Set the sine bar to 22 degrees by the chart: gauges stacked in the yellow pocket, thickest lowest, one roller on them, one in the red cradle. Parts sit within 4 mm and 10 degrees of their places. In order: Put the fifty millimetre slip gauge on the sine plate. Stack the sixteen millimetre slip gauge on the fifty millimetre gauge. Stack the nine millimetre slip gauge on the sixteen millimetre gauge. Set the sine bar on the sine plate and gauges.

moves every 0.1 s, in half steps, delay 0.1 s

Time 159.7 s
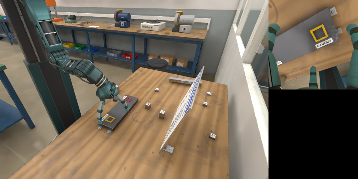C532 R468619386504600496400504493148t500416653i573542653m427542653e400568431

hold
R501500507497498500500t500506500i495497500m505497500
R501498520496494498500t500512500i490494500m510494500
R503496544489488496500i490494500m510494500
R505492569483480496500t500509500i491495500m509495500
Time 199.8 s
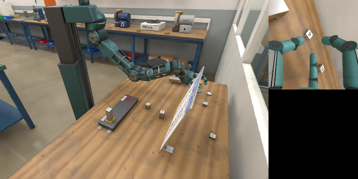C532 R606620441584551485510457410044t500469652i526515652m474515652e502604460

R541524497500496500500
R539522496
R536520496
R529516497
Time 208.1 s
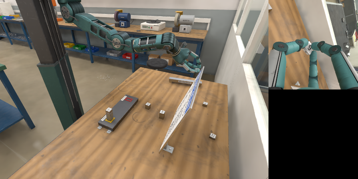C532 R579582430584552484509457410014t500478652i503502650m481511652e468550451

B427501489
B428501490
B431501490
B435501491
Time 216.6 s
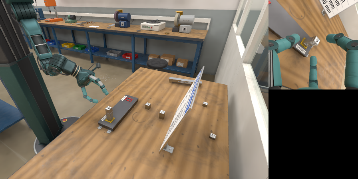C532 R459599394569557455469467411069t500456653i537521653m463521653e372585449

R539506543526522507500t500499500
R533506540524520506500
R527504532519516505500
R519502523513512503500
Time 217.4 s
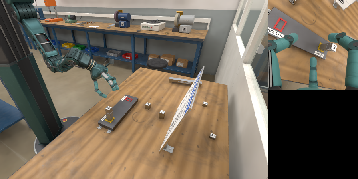C532 R469601405557570457453485413073t500455653i539523652m461522653e380583453

hold
R500500500
B506500503
B515500507
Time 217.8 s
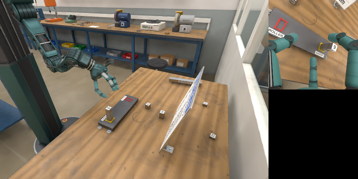C532 R469601405557571458453486413073t500455653i539523652m461522653e380583452

B527500513
B537501518
B547501523
R507504502 B555501526
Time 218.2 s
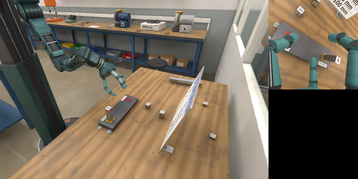C532 R484601411559570460457486411073t500455653i539523652m461522653e391583454

B562502529
B566502532
B569502532
B571502532
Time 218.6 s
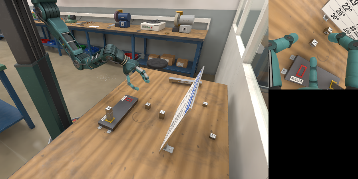C532 R520601427562571466465486407073t500455653i539523652m461522653e425583462

R501500502 B571502534
B569502532
B564502529
B557502527
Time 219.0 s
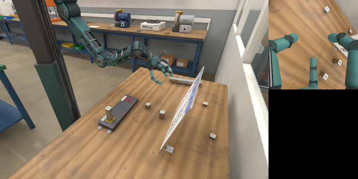C532 R554602446565571472474485404073t500455653i539523652m461522653e456583471

B550501523
B541501518
R495496497 B531501514
B520501510
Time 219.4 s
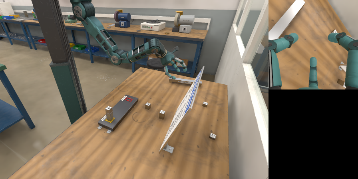C532 R572602458566571475479485403073t500455653i539523652m461522653e471583478

B510501503
hold
hold
hold
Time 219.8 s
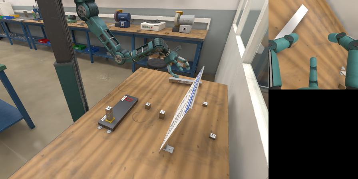C532 R575601460567571476480485403073t500455653i539523652m461522653e477583480

hold
hold
hold
hold
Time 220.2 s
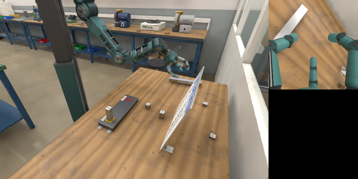C532 R575601460567571476480486403073t500455653i539523652m461522653e477583480

hold
hold
hold
R502502509504502502500
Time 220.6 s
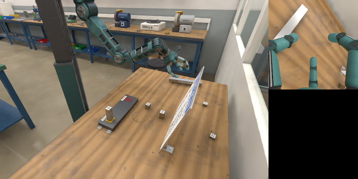C532 R575601460567570476480486403073t500455653i539523652m461522653e477583480

R504502517507506505500
R508502535512512505500
R513504549516516507500
R515506555518516509500
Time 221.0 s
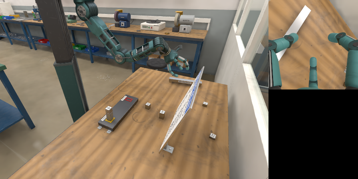C532 R576602465563574477475491404073t500455653i539523652m461522653e478582481

R514504548516514510500
R510504536512512508500
R505502522508508504500
R502500509
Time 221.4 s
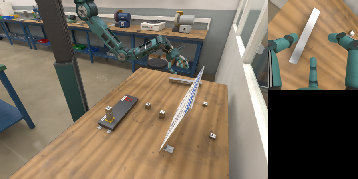C532 R579603474556580479466500406073t500455653i539523652m461522653e481581486

R500500503
hold
hold
R504512499497500503500
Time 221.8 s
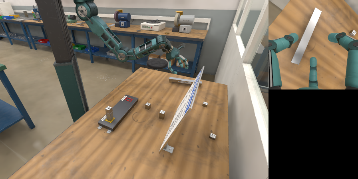C532 R579603475557580479466500406073t500455653i539523652m461522653e481581486

R506528498493498504500
R513550497485498504500
R517566496481498505500
R522566495484498506500
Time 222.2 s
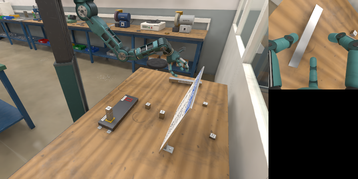C532 R581610474554580474466493406073t500455653i539523652m461522653e481581487

R520554493490498503500
R521544490494498502500
R521538488
R519530489
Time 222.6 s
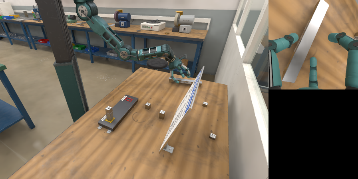C532 R586622472553579469468485406073t500455653i539523652m461522653e485577487

R514524491
R509512495
hold
R500498500499500498500
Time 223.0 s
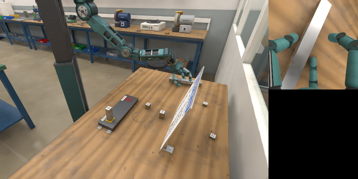C532 R588625471553579469468485406073t500455653i539523652m461522653e487575486

hold
hold
R500500500504500499500t500503500i498499500m503498500
R499502498507500499500t500505500i496497500m505497500
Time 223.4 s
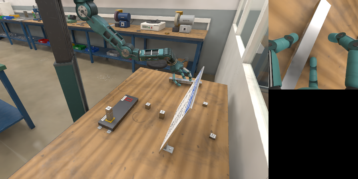C532 R588625471553579469468485406073t500455653i539523652m461522653e487576487

R500502497507500499500t500505500
R499502498506500498500t500506500i496497500m505497500
R500500500506500498500t500506500i496497500m505497500
R500502500506500498500t500502500i496497500m505497500
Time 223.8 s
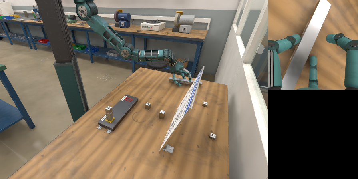C532 R588626471554580473468490406062t500460653i535520653m467519653e487575485

R500502497506500498500t500500499i495497500m505497500
R497502497506500498500i495497500m505497500
R499502498506500498500i495497500m505497500
R500502500506500498500i495497500m505497500
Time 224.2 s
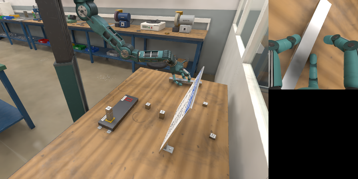C532 R588626470555580476468494405054t500460652i529517653m473516653e486576484

R500502500506500498500t500500501i495497500m505497499
R499502498504500499500t500499500i495497500m505497499
R499502498504500499500i495497500m505497500
R500502500504500499500i495497500
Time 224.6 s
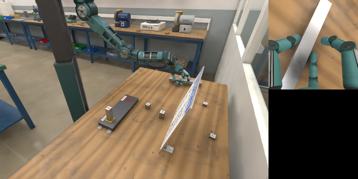C532 R587627470556580479468498405045t500460653i524514653m478513652e486576484

Ri495497500m504498500
Ri495497500m505497500
Ri495497500m505497500
Ri495497500m505497500
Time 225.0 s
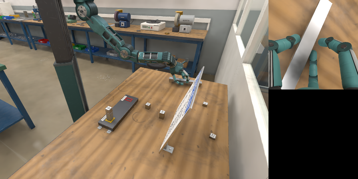C532 R588627470557580481468500405036t500459652i517510653m484509653e486576483

Ri495497500m505497500
Ri495497500m505497500
Ri495497500m505497500
Ri495497499m505497499
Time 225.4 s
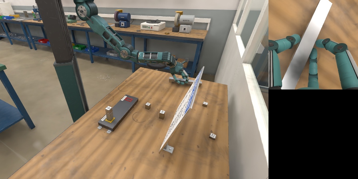C532 R588627470557580481468500405028t500459652i512507653m489506653e486576483

Ri495497499m505497499
Ri495497500m501499500
R500500500
Ri495497500
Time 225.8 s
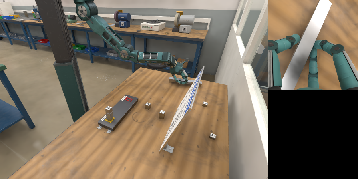C532 R588627470557580480468500405023t500459652i508505653m492505653e486576483

Rt500512497i486492490m516491490
Rt500526491i472484475m530483476
Rt500536485i464479461m538478462
hold
hold
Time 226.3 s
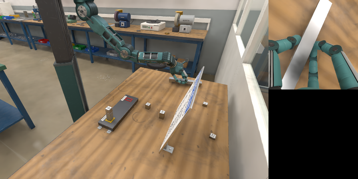C532 R588627470557580481468500405016t500463651i505503652m495503651e486576483

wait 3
R498496501m536479464
hold
hold
R498490501
R497480500
R497458500
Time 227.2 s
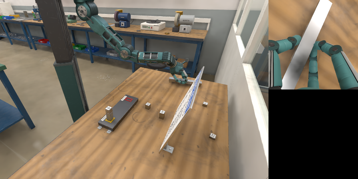C532 R587627470556580481468500405016t500463651i505503652m495503651e486576483

R493436495499504498500
R478426487499510496500
R453432482496518495500
R433448473493526495500
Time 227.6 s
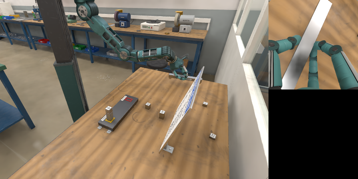C532 R585618469555580477464499407016t500463651i505503652m495503651e484578484

R425464466493532495500
R420480463493534495500
R421482462492534494500
R422482463492534494500
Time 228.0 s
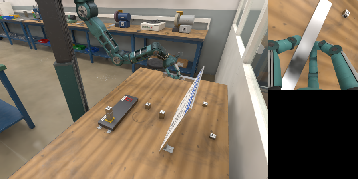C532 R569613462550578461444495417016t500463651i505503652m495503651e472588487

R421482462492534494500
R420482463492534494500
R420482463491534495500
R422482463491536495500
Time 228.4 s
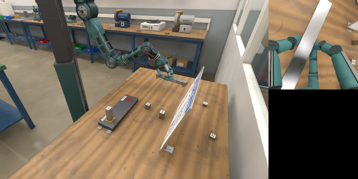C532 R553611454541574446426492433016t500463651i505503652m495503651e460594490

R422482463492536494500
R421482462492534494500
R421482462489534493500
R421482462489534493500
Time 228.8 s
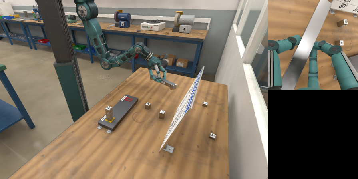C532 R537610446527570434412490453016t500463651i505503652m495503651e450598493

R422482463491534495500
R421482462491534495500
R422484463491534495500
R422484463491534495500i465480464
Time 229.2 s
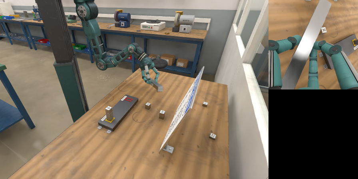C532 R520608438512565425403491476016t500463651i505503652m495503651e442600495

R422484463491534495500
R422486463491534495500
R421486462491536495500
R422486463491534495500
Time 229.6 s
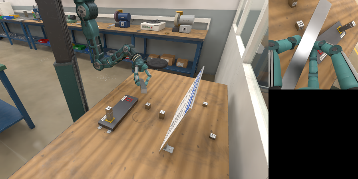C532 R502606429492560420400493504016t500463651i505503652m495503651e434601497

R422486463492534496500
R422486463492534496500
R424486462489534496500
R429486465489532496500
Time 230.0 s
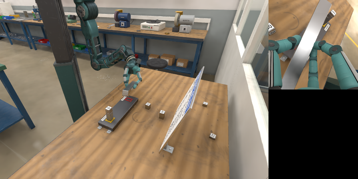C532 R487604422476556421403495525016t500463651i505503652m495503651e432602498

R437486469492528496500
R450488477493522498500
R460490484493518498500
R473490489496512498500
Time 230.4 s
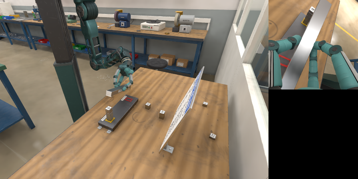C532 R474603415461553424410498544016t500463651i505503652m495503651e430602498

R482492494496506498500
hold
hold
R500494503499500498500
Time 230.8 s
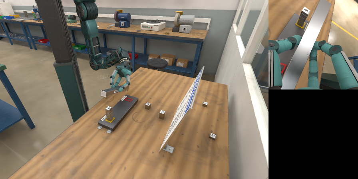C532 R472603414459552425412499547016t500463651i505503652m495503651e430602498

hold
hold
R502494499
R505494493496500498500
